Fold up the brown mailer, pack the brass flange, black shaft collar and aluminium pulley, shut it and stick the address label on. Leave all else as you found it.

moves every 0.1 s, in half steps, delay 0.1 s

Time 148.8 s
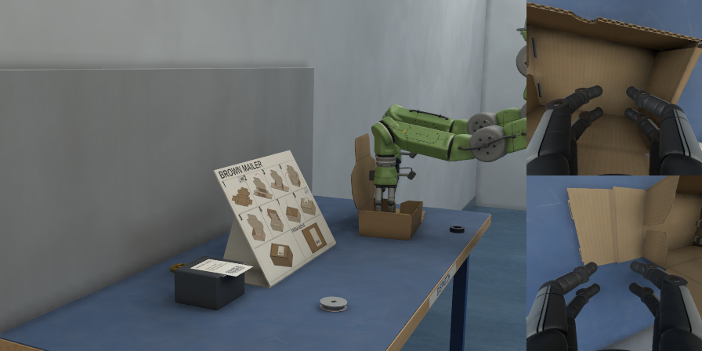C510 R610607808482592466459461417046t518469646i518531647m482531647r482469646e686551786 L595616738502600499476500403033t518524646i518475646m482475647r482524647e658554695

R506568525509508495500 L500556496
R503536508 L499542497
L502526496
L507526494
R497502497502500501500 Lt500497499i500505499m500505499r500495499
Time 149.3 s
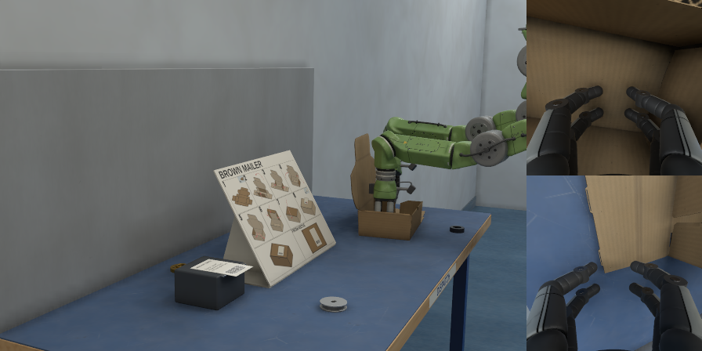C510 R611618813483594469455465418046t518469646i518531647m482531647r482469646e685555789 L594625738499600500476500403033t518524646i518476646m482476646r482524646e658558695

R496502498 Lt500492498i500511497m500511497r500489497
Lt500488497i500517495m500517495r500483495
Lt500487497i500517495m500517495r500482495
Lt500490499i500509498m500509498r500491498
R503496499 Lt500507504i500486505m500486505r500514505
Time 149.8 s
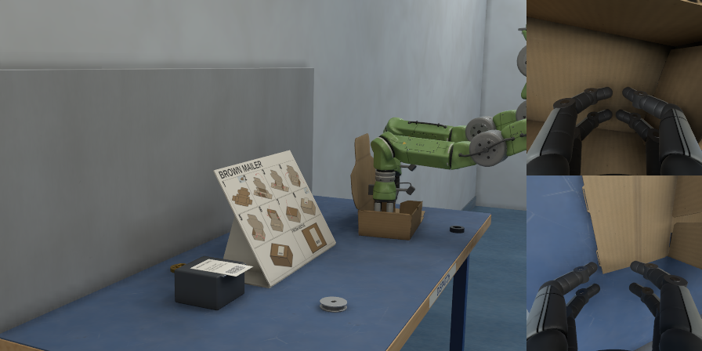C510 R611618813483594470455465418046t518469646i518531647m482531647r482469646e685555788 L594625737500600499476499403009t518517643i518491641m482492641r482508641e658558695

R503496499 Lt500511505
Lt500512505
Lt500511504i500489503m500488503r500512503
Lt500510503i500490502m500489502r500510502
R502500496500502500500 Lt500510503i500490502m500489502r500510502
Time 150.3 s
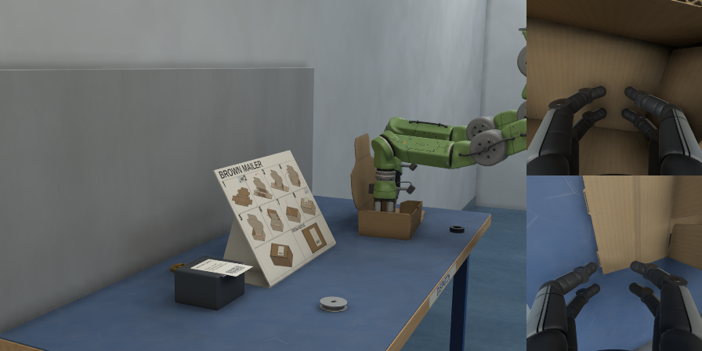C510 R612618813482594470455465418046t518469646i518531647m482531647r482469646e686555788 L594625739500600500476500403026t519522646i518480645m482480645r482520645e658557695

R535508492500514500500 L506528492i500490502m500490502r500510502
R572518487500528500500 L506532492t499511504i500491503m500490503
R561526482500524500500 Lt499511504i500491503r500509503
R520530480 Lt499512504r500509503
R491524476501502498500 Lm500492502
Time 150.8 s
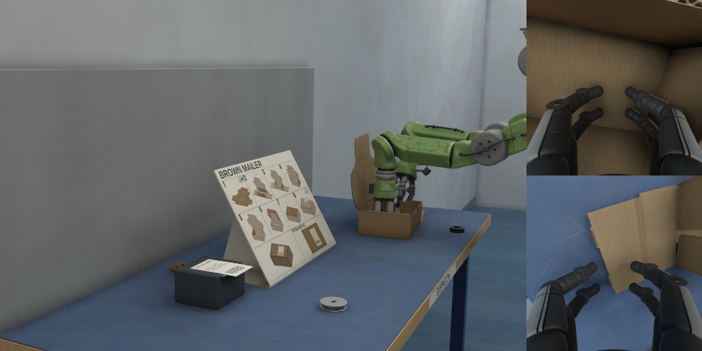C510 R623621810477594473443465425046t518469646i518531647m482531647r482469646e697559782 L594624739499600500476500403031t518522646i518476646m482475646r482525646e657557696

R482512472 Li500492502
R490508478491500505500 Lt499513503
R498506490481502513500t500499501
R502506496470502522500 Lr500506502
R504506500461500528500 Lt499513503
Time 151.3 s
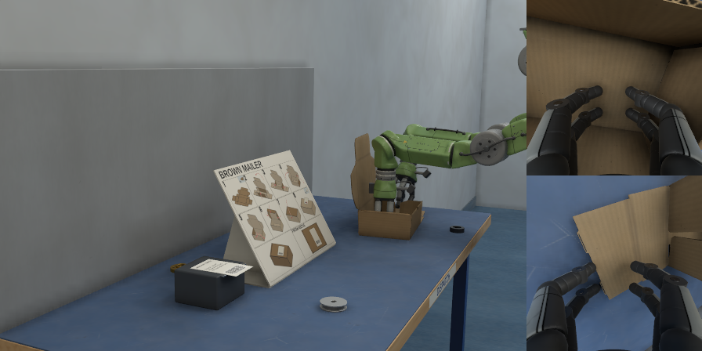C510 R621622807472590466445456429048t518467646i518531647m482531647r482469646e698560781 L594624739499600500477500403032t518523647i518476646m482475647r482526647e658557696

R504504500458500529500t500502501 Lr500505502
R503504499463500527500t501502502 Lm500494502
R502498496473500521500 Lt499513503r500504502
R499490493481500513500 Lt499513502
R496480489486500511500 Lt500513502m500495502r500503502
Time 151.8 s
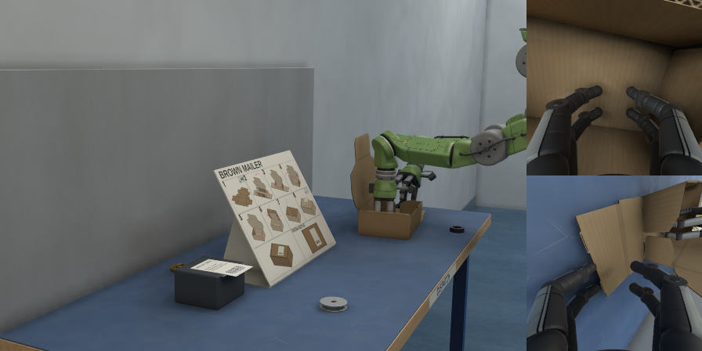C510 R623619809455568442459427446049t518467648i518531647m482531647r482469646e699561787 L594624739499600500477500403035t518525647i518474647m482474647r482527647e658557695

R494472489487500509500t500505499 Li500494502r500502501
R493468486487500509500t500507499 Lt500509501m500496501r500501501
R491468481485502509500t500509499 Lt500508501i500495502
R486468472485502509500t500509499 Lt500507501r500500501
R483470464488500508500t500508499e506504487 Lt500504501m500496501
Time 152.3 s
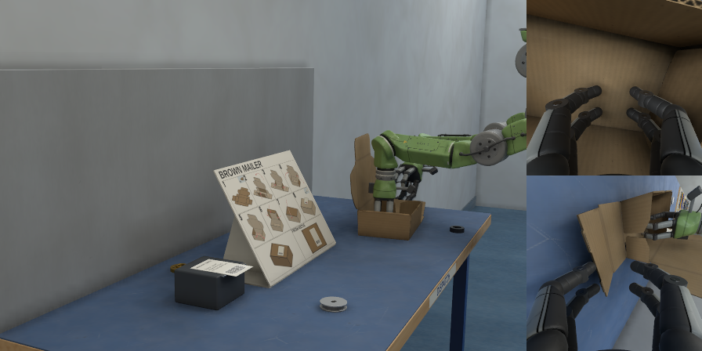C510 R622611806450558436465418454046t518469647i518531647m482531647r482469646e700559788 L594624739499600500477500403039t518529647i518474647m482474647r482527647e658557695

R483468464492500507500t500504499 Lt500503501i500496502m500497501r500499501
R485476465494500504500t500502499 L509536491t500503501m500498501
R487486476 Lt500502501m500499501r500499501
R492496490t500500499 Lt500501501i500498502
Rt500499500 Lm500500501
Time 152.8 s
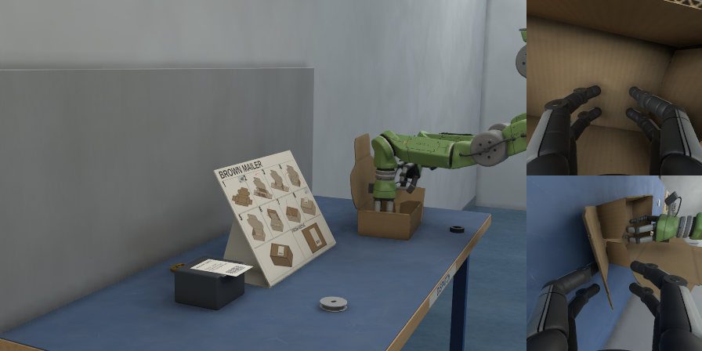C510 R619604798448553433468415458043t518473646i518531647m482531647r482469646e702560784 L594624739499600501477501403039t518528647i518473647m482473647r482526647e658558695

Rt500498500 Lt500500501i500499502r500498500
Lt501499501m500501500
Rt500499500 Lt501498501i500500502
Rt500499500 Lt501497500i500500501m500502500r500497500
R495502498 Li500501501
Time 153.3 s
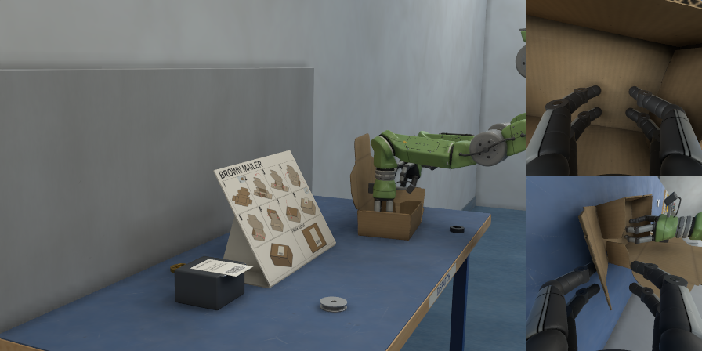C510 R619604798448552433468415458045t518470646i518531647m482531647r482469646e702560784 L594624739500600501476500403039t518528647i518473647m482473647r482526647e657558695

Lt500496500
R496502498 Lt500495500i500502501m500503500r500497500
Rt500500501
Lt500494499m500504499r500496499
R494498495497498503500 Li500503500
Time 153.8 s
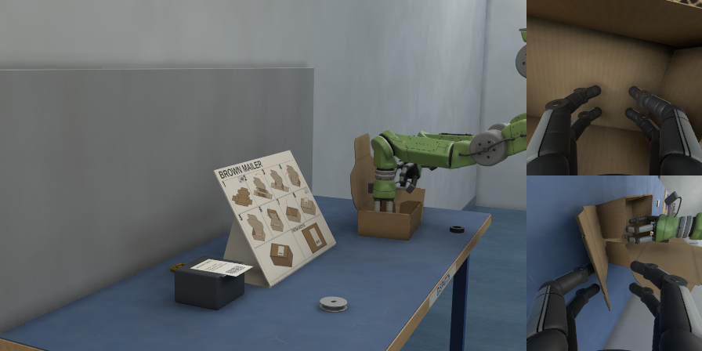C510 R618604798448552433468415458047t518468647i518531647m482531647r482469646e702560784 L594624739500600501476500403039t518528648i518473647m482473647r482525647e657558695

R488488483492496507500 Lt500493499i500504500m500505499
R484478473486492511500t500502500 Lt500492499m500501500r500501500
R481476465484490510500 Li500505500m500499500
R481478460485490509500 Lt500491499i500506500r500502500
R479476455486488507500t500502499
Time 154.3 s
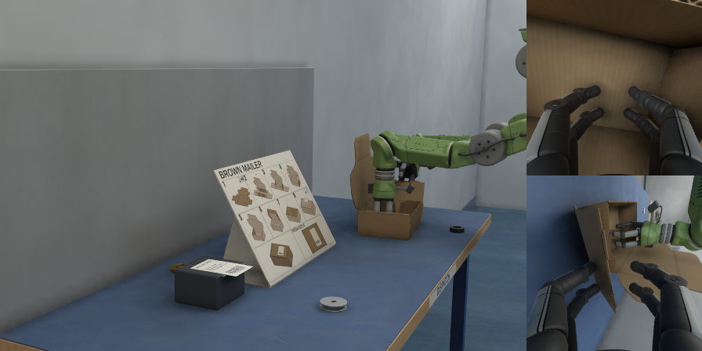C510 R615600792449541425477409465047t518468647i518531647m482531647r482469646e700559785 L594624738500600500476500403039t518527647i518472647m482477646r482523646e657557696

R477478450489484506500 Li500507500m500498500
R477484450493484506500 Lt500490498i500508500
R477488450497486503500 Li500509500
R479492451499488502500 Lt500489498
R479498455500488500500t501499500 Li500509501m500499501r500499501
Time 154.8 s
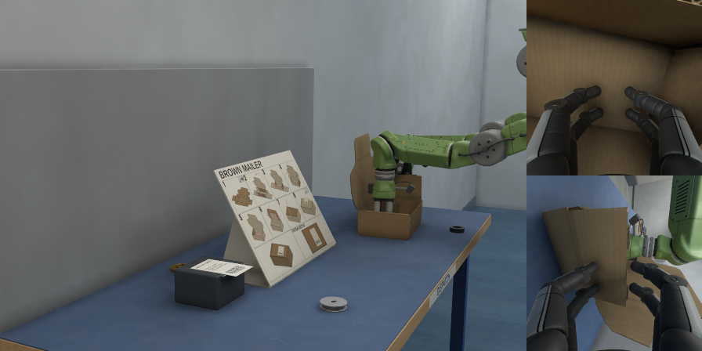C510 R610594779458534416486406469045t518471646i518531647m482531647r482469646e695558785 L594625739500600501476501403030t518520646i518474646m482476646r482526646e657557696

R481504460500490500500 Lt500504501
R485506469500494500500t500498500 Lt500507501
R492504483 Lm500498501r500497502
R495502491t499499501 Lt500505501r500496502
Lr500495502
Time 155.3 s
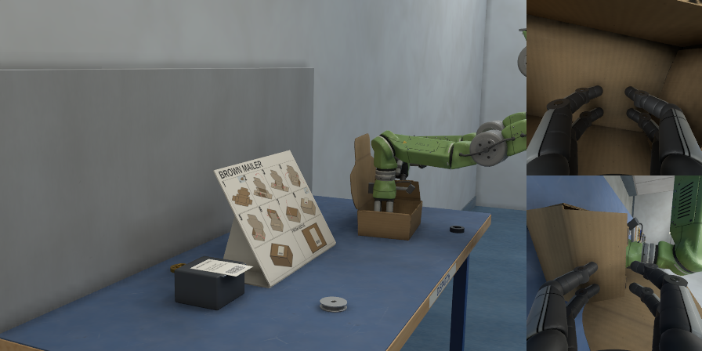C510 R607594772463534413488406468046t519469646i518531647m482531647r482469646e692558784 L594624739499600501476501403031t518523646i518476647m482476647r482527646e658558695

Rr500499501 Lr500495501
Lr500495501
Lm500500499
Rr500501500 Lr500494501
Rr500500499 Lr500494500
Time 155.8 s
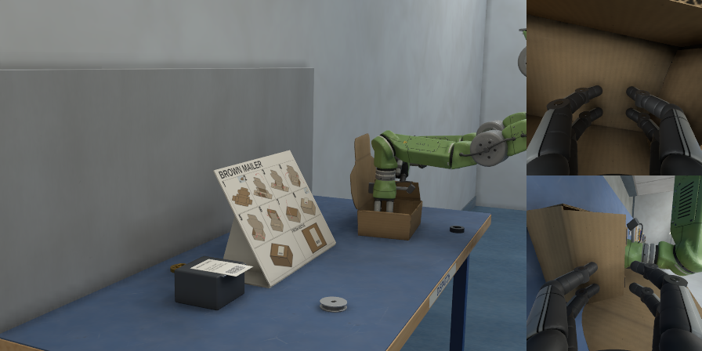C510 R607594772463534413488406468046t518469647i518531647m482531647r482469646e692558783 L594624739499600501476501403034t518525647i518475647m482475646r482526647e658558695

Rt500502500i500498500m500498500r500503500
R498502495t500505500i500495500m500495500r500505500 Li500508499r500494500
R502504496
R505506498t500505500i500495500m500495500r500505500 Lr500493500
R507506499t500505500i500495500m500495500r500505500
R509508500t500505500i500495500m500495500r500505500
R511510501t500508498i500488497m500488497r500512497
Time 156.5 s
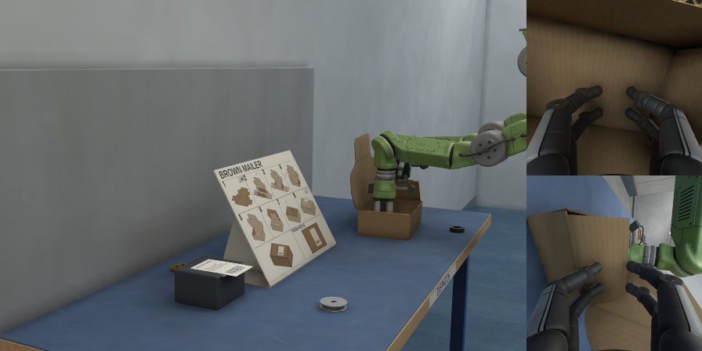C510 R609595772463534413488406468032t518477646i518524647m482524647r482476647e693559783 L594624739499600501477501403033t518524646i518475647m482475646r482525647e658558695

R514512502t500517494i500475490m500475490r500525490 Lr500493500
R518516504t500519492i500471487m500471487r500528487
R518520504t500494503i500507503m500507503r500493503
R518522504t500486505i500517507
R513520501501500498500t500487505r500485506
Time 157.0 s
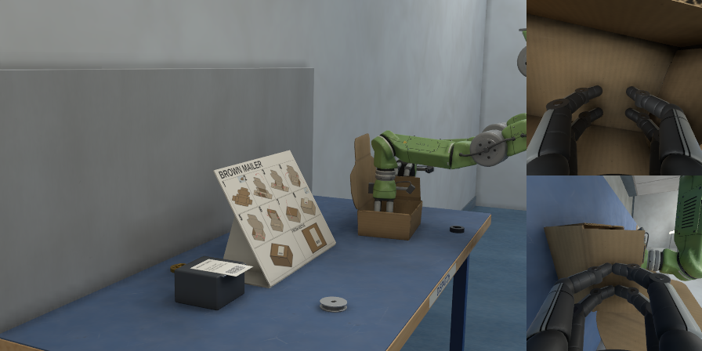C510 R614599773463533413488406469004t518488644i518508642m482509643r482491643e696560782 L594624739499600501477501403033t518524646i518475647m482475646r482525647e658558695

R504512500t500495501m500510503
Rm500507501 Lr500492500
Lt500501501
Rm500505501 L496502498500500500500
hold
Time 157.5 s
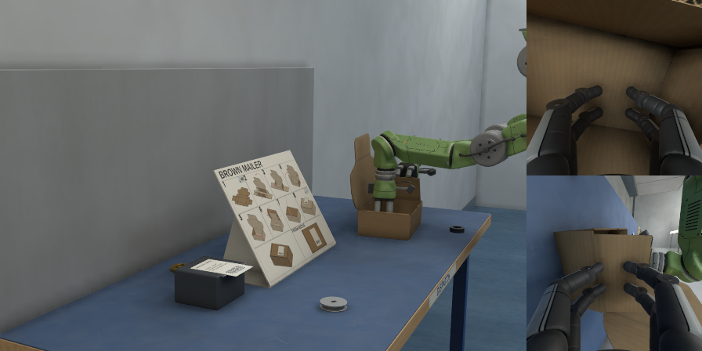C510 R616601774463534413487406469026t518478646i518521646m482522647r482479647e697561782 L594624739499600501477500403032t518524647i518476647m482475646r482524647e658558695

Li500502500
Rm500501500 Li500495500r500503500
Rm500499500 Li500494500r500506500
R503496499 L506506496t500501500
R498492499 L510522492r500504500
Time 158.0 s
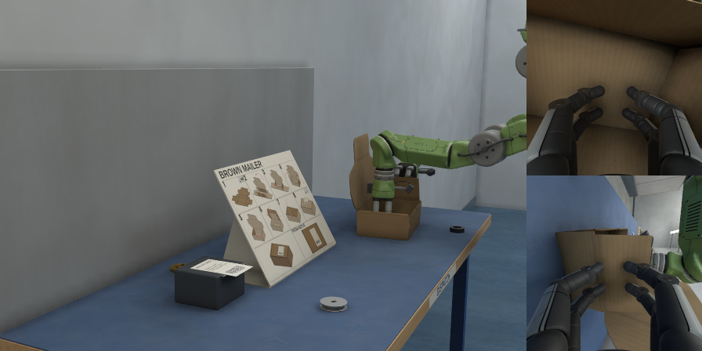C510 R615601774463534413487406469027t518478646i518521647m482524647r482479647e697561782 L593624739499600500477500403031t518525647i518478646m482475646r482522647e658558695

R496490498m500499500 L512534488501502498500
R503504497503498497500 L513536486i500499501
R508520497506498496500m500499500 L514536489i500499501r500503501
R508530493513500495500 Lm500501501
R504530491516500494500m500499499 Lr500504501
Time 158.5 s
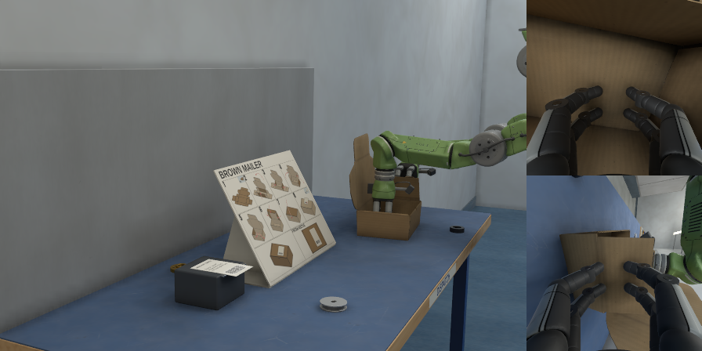C510 R616603774464538414486407465027t518478646i518521647m482522647r482479647e697560782 L593625739499600501476501403032t518524646i518476646m482475646r482522646e657558695

R501518492511500496500m500499499 Lt500502502i500499502
Lr500504502
Rm500499500 Lr500505502
Li500498502
R500502496503500497500 Lt500502502
R499502493516500494500
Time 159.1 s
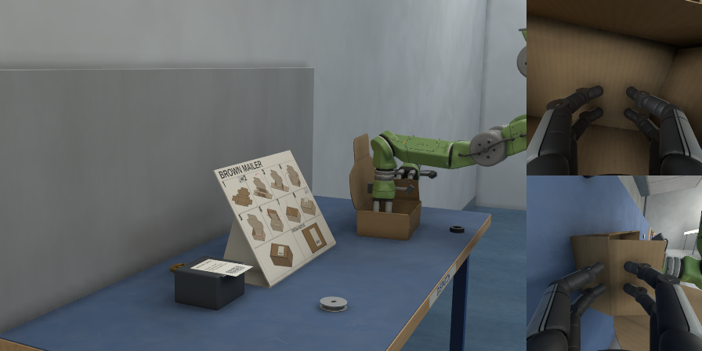C510 R617606773465543417484410460027t518478646i518522646m482521646r482479647e698561780 L593624739499600501476501403032t518524646i518477646m482476646r482523646e657558695

R500504491528500491500i500499500 Li500497502r500505502
R498504490534500487500
R498506490536500488500i500498500 Lr500506502
R498508490535500490500i500497500 Lr500506501
R499508488535502490500i500495500 Li500496502r500507501
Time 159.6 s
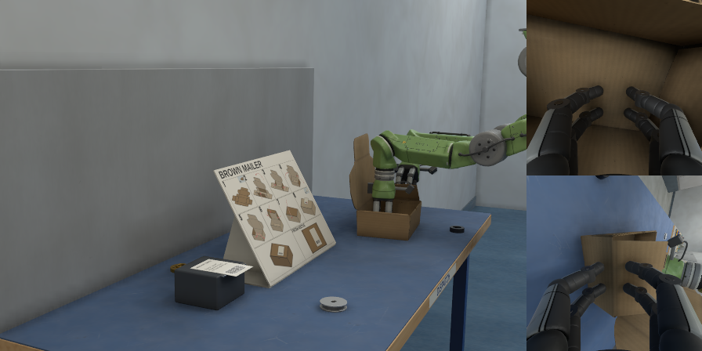C510 R617607773470564430477424440030t518478646i518524647m482521646r482479647e701560776 L593624739499600501476501403032t518524646i518476646m482476647r482523647e657558695

R497510488538502489500 Lt501503502
R496510489538502489500i500493500
R498510490537502491500
R498510490536502492500i500492499 Li500496502
R498512490536502492500
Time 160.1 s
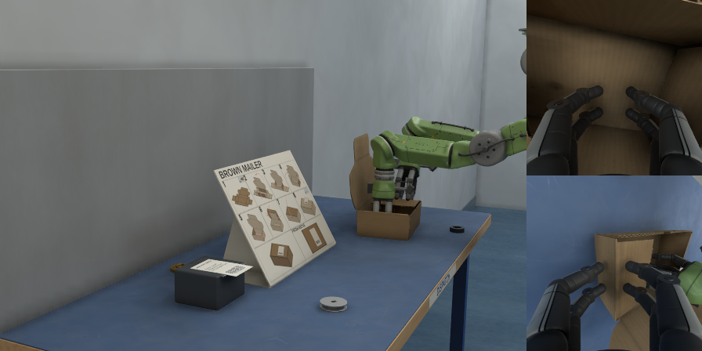C510 R616609771476586455469450419029t518478646i518523648m482521646r482479647e703559771 L593624739499600501476501403032t518524647i518476647m482475647r482526647e657558695

R498512490536502492500 Lt501504502
R498516490533504495500i500494499 Li500496502r500503501
R499520493528504497500
R500520496525502498500 Lt501505502
R501520498522502501500 Li500496502r500502502
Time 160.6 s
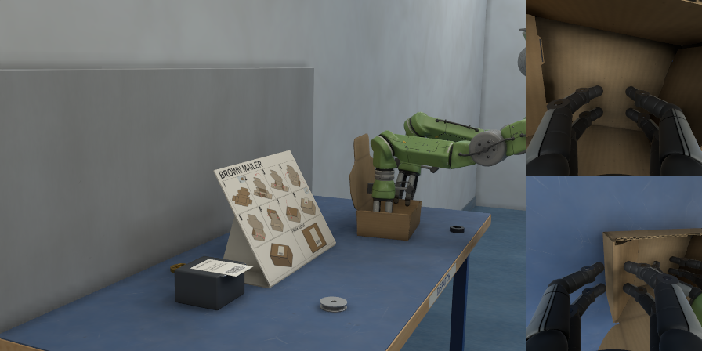C510 R616611769479596483465477409026t518478646i518521646m482521646r482479647e704559768 L593624739499600501476501403032t518523647i518476647m482475647r482526647e657558695

R501520498518502504500
R501518498516502503500 Lt500506502
R502516501514502502500i500496499 Li500496501r500502501
R503518499514502502500 Lr500501501
R501518498515502507500 Lt501507502
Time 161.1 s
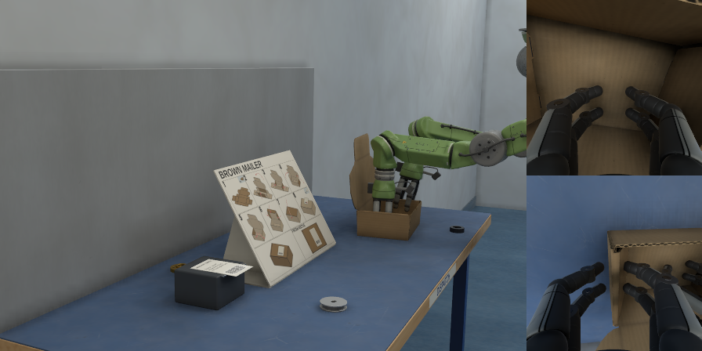C510 R616615769477597499464490407026t518478646i518520647m482521646r482479647e706561766 L593624738499600501476501403032t518523647i518476647m482476647r482526647e657558695

R501518498514502508500
R502518501513504510500 Li500496502
R502516501513502510500 Lt501508502r500501501
R504514502510500507500
Lr500500501
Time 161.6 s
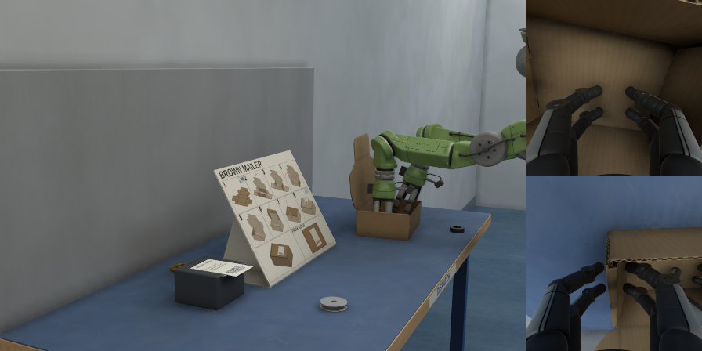C510 R616618769469595511462498408028t518478646i518522646m482521646r482479647e711564766 L593624738499600501476501403032t518523646i518475646m482476647r482526647e658558695

Ri500494500 Lt501509502m500500499
hold
Rt500501500i500497500m500499500r500502500
Rt500505500i500499500m500496500r500505500 Lt500509502
R500510504i500499500 Lm500500501r500499501
R501510503t500505500i500499500m500501500r500506500
Rt500505500i500499500m500501500r500506500 Lt500509502
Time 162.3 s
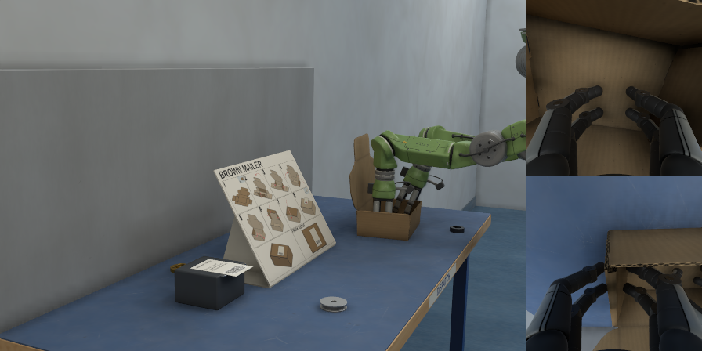C510 R616618769468594512462499408026t518482646i518524647m482520647r482482647e712564766 L593624738498600501476501403032t519524646i518476646m482476646r482526647e658558695

Rt500505500r500506500 Lt500510502
Rt500505500r500506500 Lr500498501
R501506503t501500500r500502499
Rt500507497i500486496m500487496r500512495
Rt500515492i500472489m500473489r500524487 Li500495502
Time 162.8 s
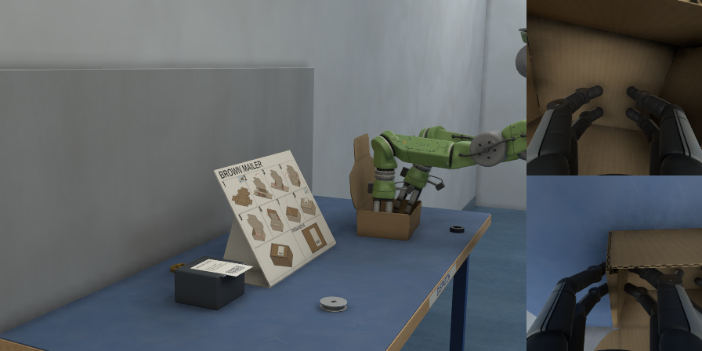C510 R616618769468594513462499408023t518487647i518526647m482522647r482488647e712564766 L593624739498600501476501403033t519525646i518476646m482476647r482526647e658558695

Rt500523487i500462482m500464482r500534479 Lt500508502r500497501
R501506503i500465483m500467483r500534478 Lm500499499r500497500
R502508505i500467485m500468484r500534479
R503506503i500474488m500473487 Lr500496500
R501504503t500517491i500481492r500529482 Lt500507502
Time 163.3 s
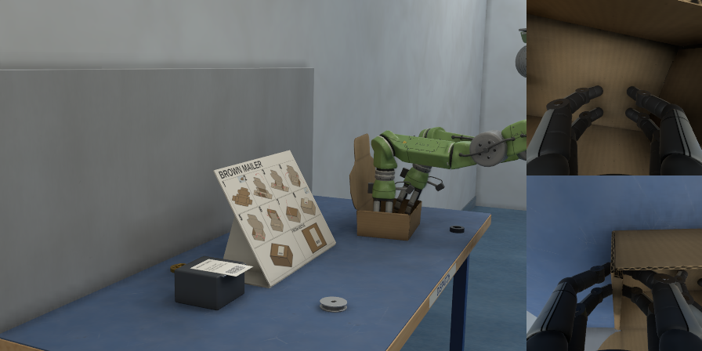C510 R616619770468594513462499408003t518493643i518513643m482512643r482493644e713564766 L593624739499600501476500403033t519525646i518476646m482475646r482526647e658558695

R501504503i500480491 Li500494502
R503502503 Lt500507502m500500501
R501502503 Lt500507502
hold
R502498501 Lm500501500r500496501
R502496501 Lt500507502
R499494502
R499492502 Li500495503
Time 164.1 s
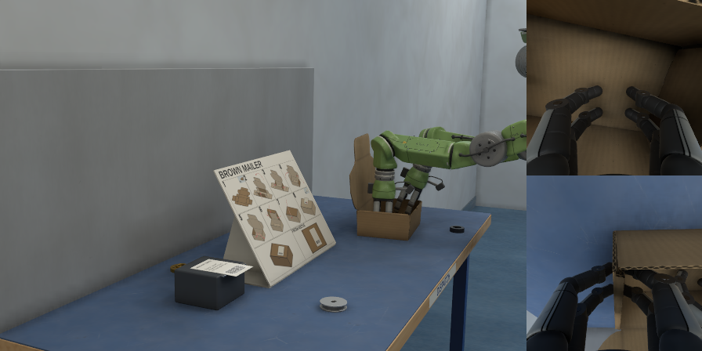C510 R616619770468594513462500408004t518494644i518514644m482513644r482494644e713564766 L593624738499600501476501403033t519524646i518475646m482475647r482525646e658558695

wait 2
R499492502 Lt500506502
hold
Rm500474486
Li500496502
hold
R499496502
R499500502
R499504502
R499508502
R499514502
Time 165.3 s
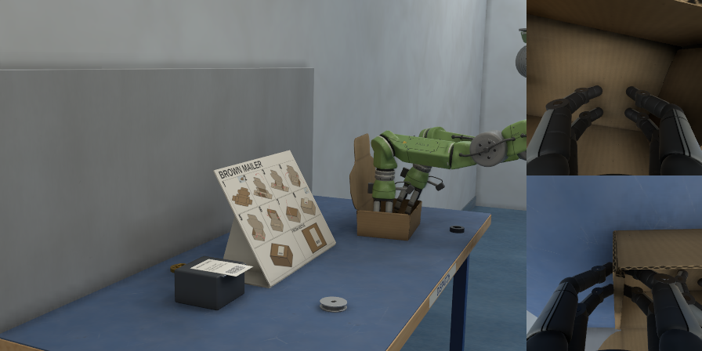C510 R616619770468594513462500408003t518494644i518514644m482513644r482494644e713564766 L593624738499600501476501403033t518524646i518475647m482475647r482525647e658558695

R501518503 Lt499506502
R501522503
R501526503 Lr500497500
R501532503i500476488r500527483 Lt500506502
R501534503
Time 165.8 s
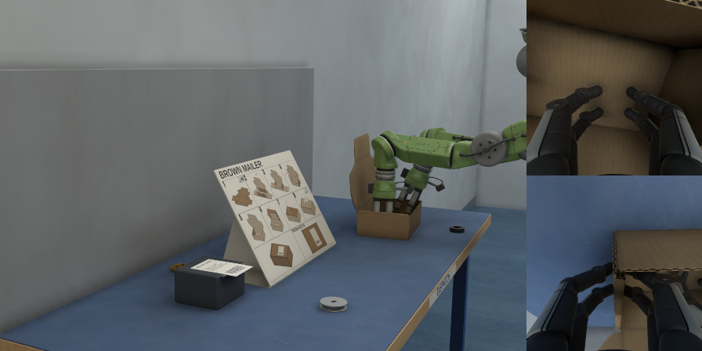C510 R616619770467593513462499408003t518495644i518514643m482513643r482494644e713565766 L593624738498600501476501403033t518524646i518475647m482475647r482524647e658558695

Li500496503
hold
Lt501505502r500498500
L510538492i500496502
Rt500513493i500479491m500476489r500524486 Lt501498501i500501501m500503500r500497500
Rt500511494i500482492m500480491r500521488 Lt501496499i500508498m500507498r500492498
Rt500509495i500485494m500482493r500518490 Lt501490497i500516495m500514495r500485495
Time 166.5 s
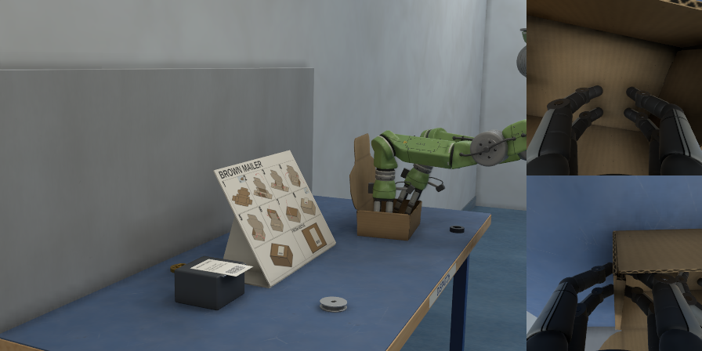C510 R616619770466593513462499408003t518495643i518514643m482513643r482495644e713565766 L593624738499600501476501403033t518524647i518475647m482476647r482523647e657558695

Rt500508496i500486495m500484494r500517491 Lt501485495i500524492m500520493r500480492
R502532501t500507497i500487496m500485494r500516492 L510522493i500521493m500515494r500485494
R502534501i500488496m500486495r500515493 L509478500i500511496m500509497r500492497
R501536503t500507497i500489496 L502432505504504500500t500509505i500484506m500486506r500515506
R504538502i500489497m500487496r500514494 L492418514510514498500
